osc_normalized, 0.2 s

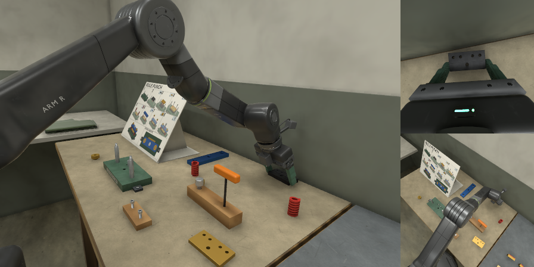R 838 184 17, 46 6 -88, 12 -99 0, 86. Base. Camera 330 -331 342, 38 88 -28, 92 -39 2

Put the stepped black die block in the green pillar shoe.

[-0.021, 0.009, 0.070, 0.000, 0.000, 0.000, -0.37, 0.000, 0.000, 0.000]
